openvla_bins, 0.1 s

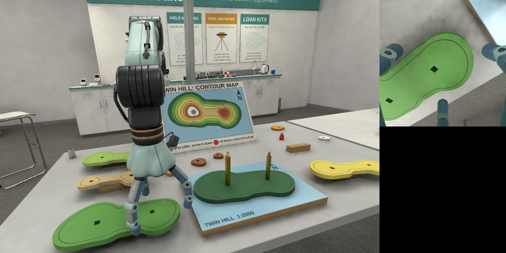R -71 169 405, 6 96 28, 56 20 -80, 113, tips 0 -65 146, 56 32 147, -56 32 147. Base. Camera 1128, -5 -96 -28

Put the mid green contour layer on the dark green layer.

128 132 129 128 128 128 204 128 128 128 128 128 128 128 128 128 128 128 128
